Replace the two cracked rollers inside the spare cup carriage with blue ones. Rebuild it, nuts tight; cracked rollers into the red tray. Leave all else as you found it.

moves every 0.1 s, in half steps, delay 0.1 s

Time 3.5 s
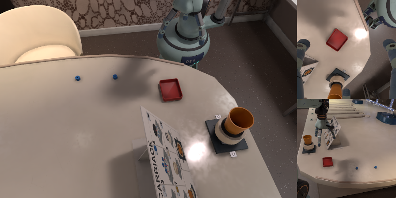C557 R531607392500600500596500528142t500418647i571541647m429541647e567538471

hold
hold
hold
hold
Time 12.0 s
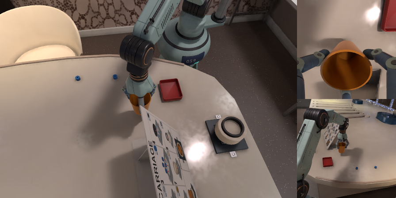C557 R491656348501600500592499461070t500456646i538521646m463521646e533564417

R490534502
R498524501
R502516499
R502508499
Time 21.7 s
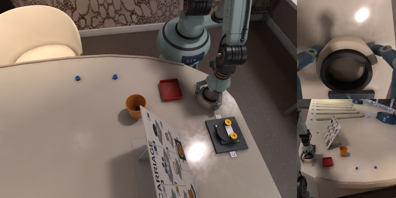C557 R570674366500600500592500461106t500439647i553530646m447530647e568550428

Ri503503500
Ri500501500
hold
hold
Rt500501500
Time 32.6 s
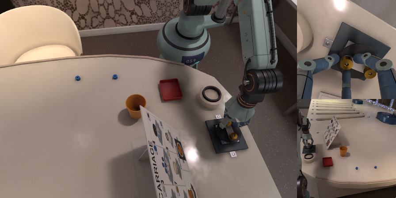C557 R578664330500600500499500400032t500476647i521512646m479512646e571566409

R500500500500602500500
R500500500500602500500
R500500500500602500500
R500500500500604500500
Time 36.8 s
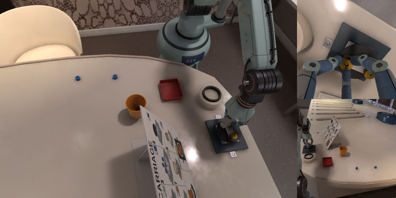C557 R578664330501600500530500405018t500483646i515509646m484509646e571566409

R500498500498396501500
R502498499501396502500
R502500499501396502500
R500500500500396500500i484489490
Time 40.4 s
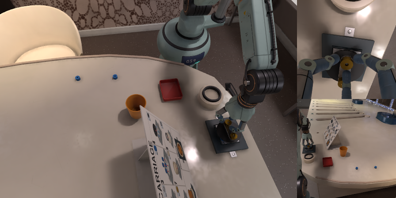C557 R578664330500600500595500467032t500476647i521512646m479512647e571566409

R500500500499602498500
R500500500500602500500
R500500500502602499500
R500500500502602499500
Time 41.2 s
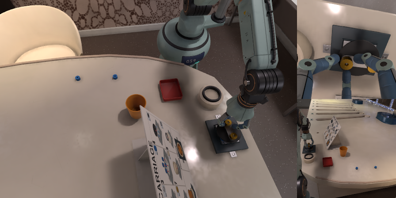C557 R578664330500600500459500409032t500476647i521512646m479512647e571566409

R500500500500602500500
R500500500500600500500
R500500500500600500500
R500500500499602498500
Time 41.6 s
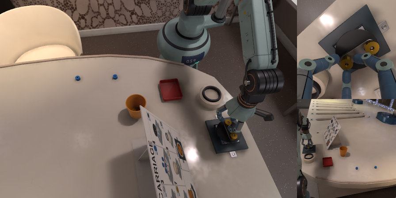C557 R578664330500600500407500463032t500476647i521512646m479512647e571566409

R500500500499604498500
R500500500500602500500
R500500500500602500500
R500500500500602500500
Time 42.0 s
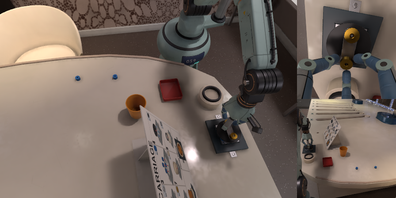C557 R578664330500600500405500530032t500476647i521512646m479512647e571566409

R500500500500602500500
R500500500500594500500
R500500500500558500500
R500500500500520500500
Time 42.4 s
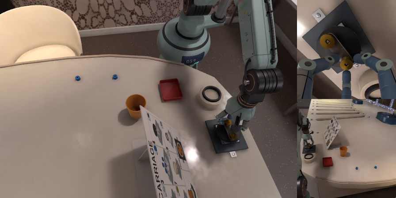C557 R578664330500600500452500588032t500476647i521512646m479512647e571566409

hold
Rt500505500i496498500m504497500
hold
Rt500505500m504497500
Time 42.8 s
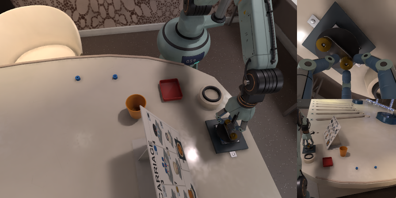C557 R578664330500600499460501592028t500479647i519511646m481511647e571566409

Rt500505500i496498500m505498500
Rt500500499i496498500m505498500
Rt500501499i500499500m501499499
Rt500507497i493496497m508495496
Rt500513494i487492492m514491491
R500500500500494500500t500517492i481490489m519489488
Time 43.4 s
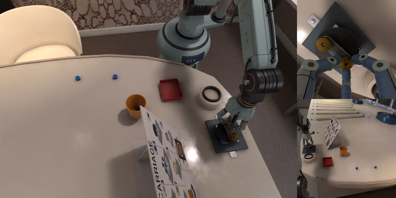C557 R578664330500600500460500592021t500482646i516509646m484509647e571566409

R500500500500456500500m519489489
R500498500500416500500t500515493i483490490
R500498500500400500500m519491489
R500498500500396500500i484488490
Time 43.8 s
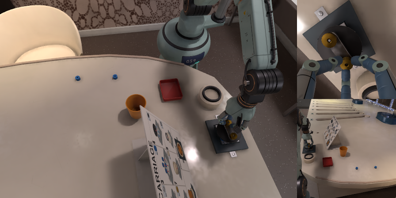C557 R578664330500600500425500566019t500483646i514510646m484508646e571566409

R501498502500396500500
R501500502500394500500
R500498500498394501500
R500498500498394501500
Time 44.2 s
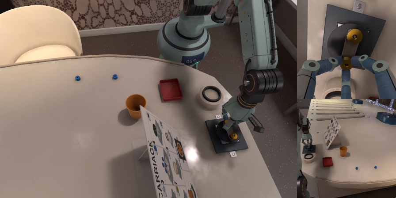C557 R579664330500600500400500493019t500483646i514510646m484508646e571566409

R500500500500396500500
R500498500500394500500
R500498500500394500500
R500500500500398500500i485487490m520492489
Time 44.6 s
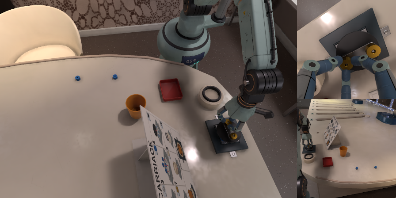C557 R579664330500600500429500430019t500483646i514510646m484508646e571566409

R500500500500396500500
R500498500498396501500
R500498500498396501500
R500500500501396502500
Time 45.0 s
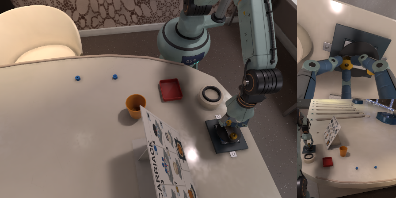C557 R578664330501600500500500400019t500483646i515509646m485509646e571566409

R500500500501396502500
R500500500500396500500
R500500500500396500500
R502498499500396500500
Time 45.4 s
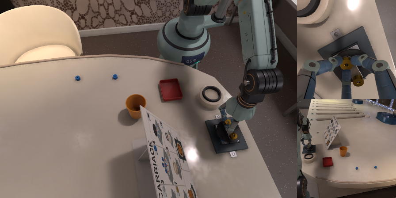C557 R578664330500600500578500438019t500483646i515509646m485509646e571566409

R502498499500396500500
R500500500498394501500
R500500500498394501500
R500500500500394500500
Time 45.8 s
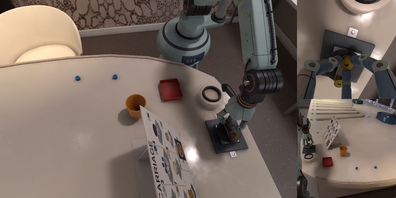C557 R578664330500600500600500503019t500483646i515509646m485509646e571566409

R500500500500396500500
R500500500500396500500
R500500500500396500500
R500500500498402501500
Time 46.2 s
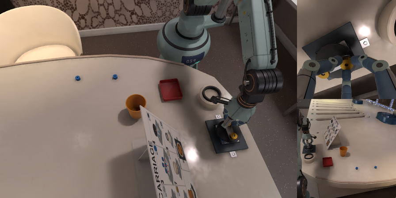C557 R578664330500600500568500574019t500483646i515509646m485509646e571566409

R500500500498442501500
R500500500500478500500
Rt500512495i486490492m516492492
Rt500510496i489491493m513493493
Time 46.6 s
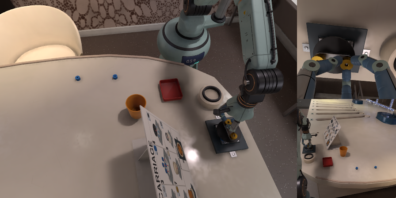C557 R578664330500600500526500596019t500483646i515509646m485509646e571566409

Rt500507497i492493495m510495495
R500500500t500503499i497498499m504498499
Rt500499500i501500500m499501500
Rt500497500i502501500m498502500
Rt500496499i503502499m497502499
Ri503501500
Rt500498500i502501500m498501500
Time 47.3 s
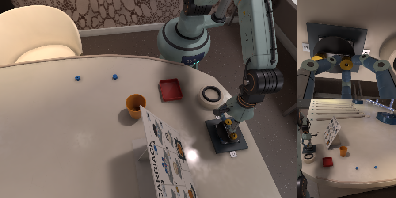C557 R578664330500600500527500596026t500479646i518511646m482511646e571566409

Rt500498501
R500500500500504500500i501501501m499501501
R500498500500516500500
R500498500500534500500
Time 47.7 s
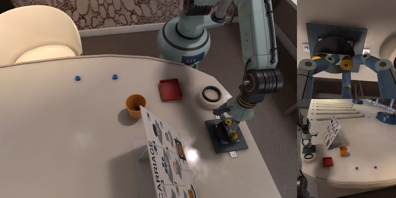C557 R578664330500600500529500596030t500477647i520512646m480512646e571566409

R500500500500562500500i501500500m499500500
R500500500500588500500
R500500500500600500500
R500500500500604500500
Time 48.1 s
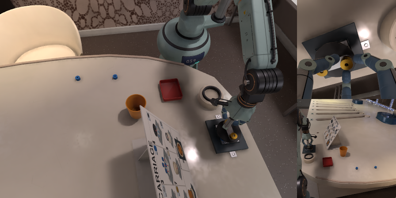C557 R578664330500600499580500560031t500476647i521512647m479512647e571566409

R500500500502602499500
R500500500502602499500
R500500500500602500500
R500500500500602500500
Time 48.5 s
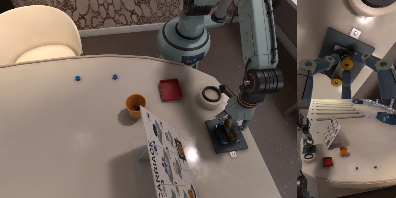C557 R578664330500600500599500486031t500476647i521512647m479512647e571566409

R500500500500602500500
R500500500500602500500
R500500500499600498500
R500500500499600498500
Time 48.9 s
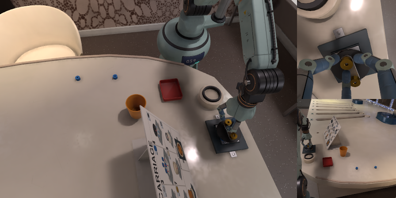C557 R579664330500600500561500421032t500476647i521512647m479512647e571566409

R500500500502602499500
R500500500502602499500
R500500500500604500500
R500500500500602500500
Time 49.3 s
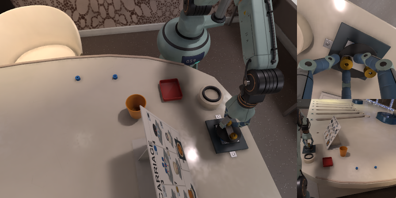C557 R578664330500600500487500401032t500476647i521512647m479512647e571566409

R500500500500602500500
R500500500500600500500
R500500500500602500500
R500500500500604500500
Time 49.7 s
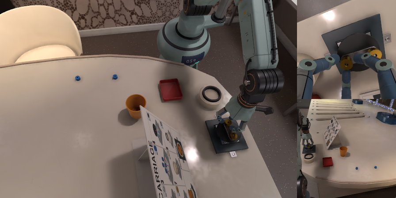C557 R579664330500600500421500438032t500476647i521512647m479512647e571566409

R500500500500602500500
R500500500499602498500
R500500500499602498500
R500500500500604500500
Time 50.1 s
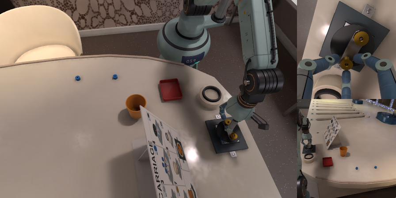C557 R579664330501600500401501511032t500476647i521512647m479512647e571566409

R500500500500604500500
R500500500500600500500
R500500500500600500500
R500500500500596500500
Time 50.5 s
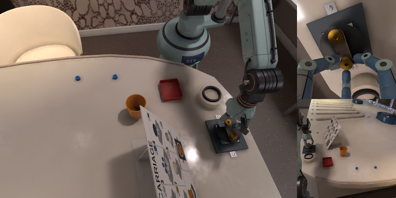C557 R578664330500600500430500572032t500476647i521512647m479512647e571566409

R500500500500560500500
hold
hold
R500500500500500500500t500505500i496498500m505498500
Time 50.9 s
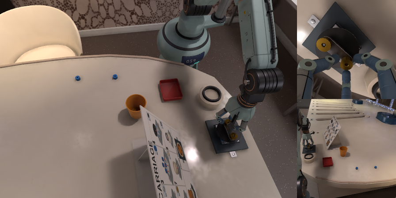C557 R578664330500600499460501592032t500476647i521512647m479512647e571566409

hold
Rt500506500i495498500m505498500
Rt500505500i495498500m505497500
Rt500501500i496497500m502498500
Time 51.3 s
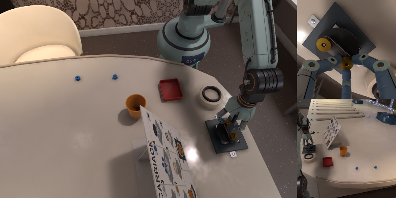C557 R579664330500600499460501592021t500482647i516510647m484510647e571566409

Rt500503498i497498498m504498498
Rt500509495i490494494m511493494
Rt500515493i483491490m517490490
R500500500500492500500t500516492i482489489m519489488
R500498500500456500500
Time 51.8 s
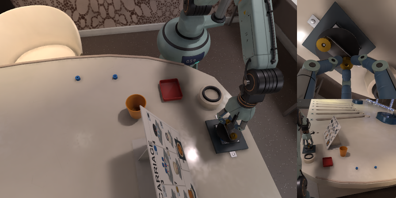C557 R578664330500600500458500591018t500483646i515509646m485509646e571566409

R500498500500416500500
R500498500500398500500
R500498500500394500500
R500500500500398500500
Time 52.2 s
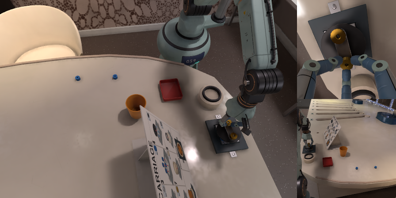C557 R579664330500600500409500541018t500483646i515509646m485509646e571566409

R500500500500396500500
R500498500498394501500
R500498500498394501500
R500498500500394500500
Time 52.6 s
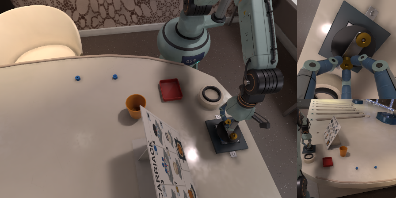C557 R579664330500600499407500464018t500483646i515509646m485509646e571566409

R500500500500394500500
R500500500500394500500
R500498500500396500500
R500498500500398500500
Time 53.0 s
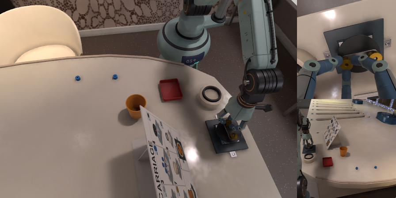C557 R578664330500600500462500408018t500483646i515509646m485509646e571566409

R500498500498398501500
R500500500498396501500
R500500500501394502500
R500498500501396502500
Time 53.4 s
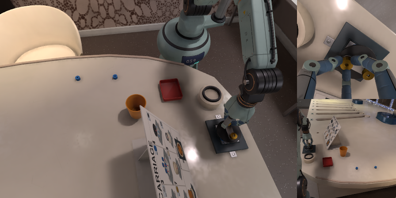C557 R578664330500600500529499404018t500483646i515509646m485509646e571566409

R500498500500396500500
R500500500500396500500
R500500500500394500500
R500498500500396500500
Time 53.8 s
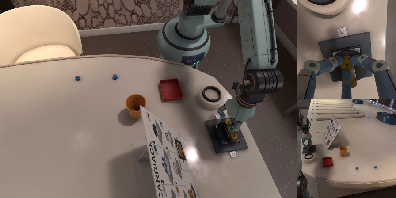C557 R578664330500600500593500463018t500483646i515509646m485509646e571566409

R500500500498394501500
R500500500498396501500
R500498500500396500500
R502500499500396500500
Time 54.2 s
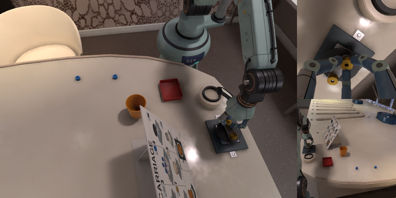C557 R578664330500600500595500532018t500483646i515509646m485509646e571566409

R500500500500394500500
R501500502500396500500
R500498500498404501500
R500496500498438501500
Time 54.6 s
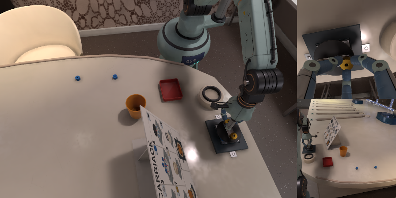C557 R578664330500600500536500593018t500483646i515508646m485509646e571566409

R500494500
R500494500t500513494i485491491m516491491
R500494500500500500500t500510495i488492493m513493493
Rm513492493
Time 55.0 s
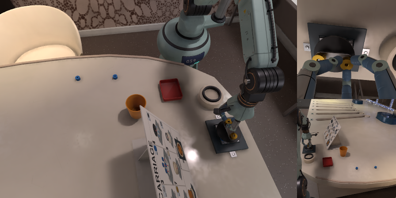C557 R578663330500600500527500596019t500483646i516508646m485509646e571565409

hold
Ri487493493m512492493
hold
R500496500
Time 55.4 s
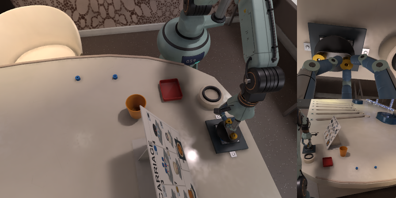C557 R578663330500600500527500596019t500483646i516508646m485509646e571565409

R496480500500508500500
R487466500500516500500
R472468504500524500500
R459478505500532500500
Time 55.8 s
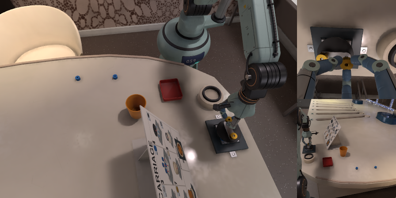C557 R575657330500600499538501593019t500483646i516508646m485509646e569563411

R452488503502536499500
R449496502502536499500
R450502504501536502500
R450506504501536502500
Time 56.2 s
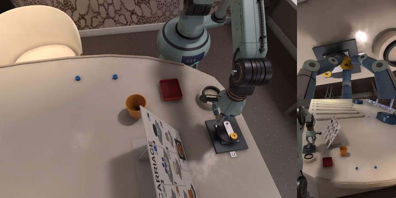C557 R565656331500600500561500579019t500483646i516508646m485509646e565562412

R450510504500536500500
R452516503500536500500
R454524502500536500500
R458530503500536500500i487493493m512491493
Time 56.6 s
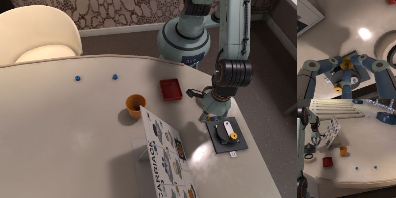C557 R554659332500600500581500558019t500483646i516508646m485509646e561563412

R467534502501534502500
R471540502501536502500
R479544501500536500500
R485546501498534501500
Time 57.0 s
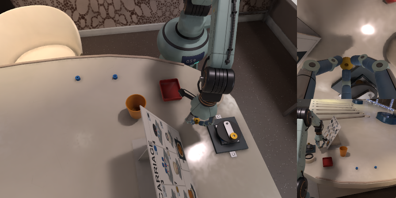C557 R547668332500600500594500534019t500483646i515509646m485508646e558566409

R492542501498526501500
R496534500500518500500
R498526501500510500500
R500518500
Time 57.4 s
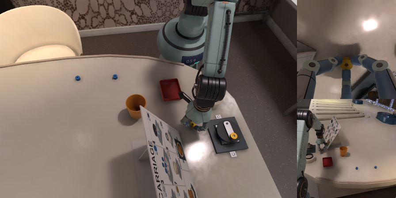C557 R546676332500600500598500520019t500483646i515509646m485508646e557568406

R502510499
Rt500508497i490495495m510494495
Rt500503499i497498499m503498499
Rt500499500i501501500m499501500
Rt500497500i503502500m497502500
Rt500495500i504502500m496502500
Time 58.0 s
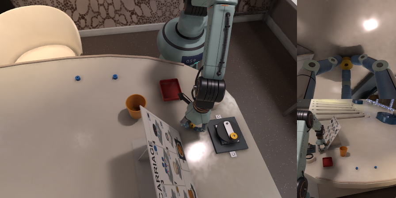C557 R546677332500600500598500520022t500481647i516509646m484509647e557569406

Rt500494500i505503500m495503500
hold
hold
hold
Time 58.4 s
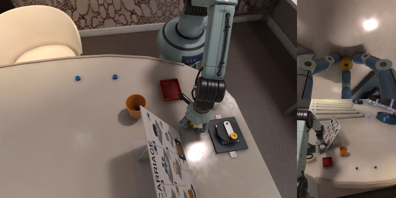C557 R546677332500600500598500520032t500475647i521512646m479512646e557569406

hold
R498482501500502500500
R500464500500506500500t500499500i501501500m499501500
R502462499500518500500
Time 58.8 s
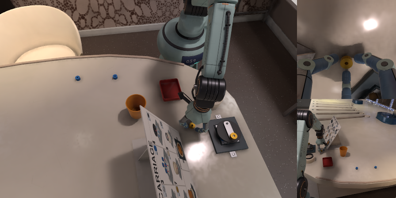C557 R546673332500600500598500518035t500475647i522513646m478512646e557567407

R502468499500528500500
R504470499500532500500
R508470497502536499500
R511470496502536499500
